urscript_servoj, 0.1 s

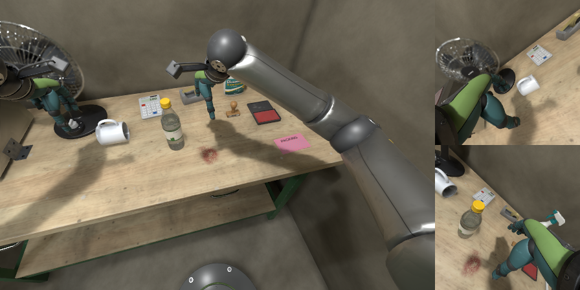R joints 72 19 -59 100 46 -93 47, 574 0 212, 0 0 -100, 95 30 0, 96, tips 15 -12 123, 21 106 124, 4 106 125, -13 107 122, -28 104 102. L joints 56 66 -37 117 55 -95 51, 517 366 234, 0 3 -100, -96 -28 -1, 72, tips 15 -2 124, 24 -88 126, 6 -91 125, -10 -40 67, -21 -39 60. Camera 126 -5 566, 62 -4 -78, -7 -100 0
servoj([1.2521, 0.3373, -1.0309, 1.7471, 0.8050, -1.6174, 0.8252]) # right
rq_move(0) # right
set_thumb([0.015, -0.012, 0.123]) # right
set_index([0.021, 0.106, 0.124]) # right
set_middle([0.004, 0.106, 0.125]) # right
set_ring([-0.013, 0.107, 0.122]) # right
set_little([-0.028, 0.104, 0.102]) # right
servoj([0.9842, 1.1536, -0.6421, 2.0475, 0.9592, -1.6611, 0.8902]) # left
rq_move(64) # left
set_thumb([0.015, -0.002, 0.124]) # left
set_index([0.024, -0.088, 0.126]) # left
set_middle([0.006, -0.091, 0.125]) # left
set_ring([-0.010, -0.040, 0.067]) # left
set_little([-0.021, -0.039, 0.060]) # left

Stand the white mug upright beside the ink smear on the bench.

servoj([0.9957, 1.0630, -0.6987, 1.9126, 0.8542, -1.5956, 0.7871]) # left
rq_move(121) # left
set_thumb([0.015, -0.016, 0.124]) # left
set_index([0.024, -0.077, 0.126]) # left
set_middle([0.006, -0.079, 0.125]) # left
set_ring([-0.010, -0.040, 0.066]) # left
